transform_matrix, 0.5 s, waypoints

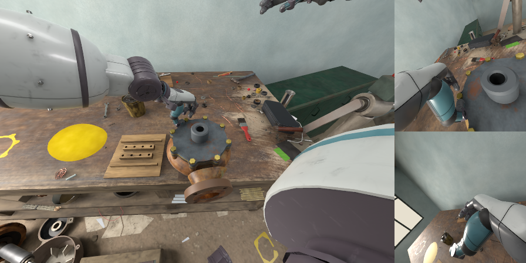R 546 -679 507, 31 87 -38, 94 -34 -2, 84, tips 21 6 153, 30 110 155, 6 110 155. L 551 -264 178, 1 -4 -100, -22 97 -4, 14, tips 24 -34 134, 26 -83 135, 9 -54 93. Base. Head -38 48. Camera 202 -49 557, 53 -42 -74, -62 -78 0
right matrix: 0.146 0.940 0.310 0.546 0.352 -0.342 0.871 -0.679 0.924 -0.018 -0.381 0.507; gripper: 0.084; thumb: 0.021 0.006 0.153; index: 0.030 0.110 0.155; middle: 0.006 0.110 0.155
left matrix: -0.974 -0.225 0.014 0.551 -0.225 0.974 -0.036 -0.264 -0.006 -0.038 -0.999 0.178; gripper: 0.014; thumb: 0.024 -0.034 0.134; index: 0.026 -0.083 0.135; middle: 0.009 -0.054 0.093
base: 0.000 0.000 0.000
head: -0.670 0.837

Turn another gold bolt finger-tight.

right matrix: 0.147 0.940 0.310 0.547 0.352 -0.342 0.871 -0.679 0.924 -0.019 -0.381 0.507; middle: 0.005 0.111 0.155
left gripper: 0.006; thumb: 0.024 -0.038 0.134; index: 0.027 -0.074 0.135; middle: 0.009 -0.054 0.092
base: 0.000 0.000 0.001
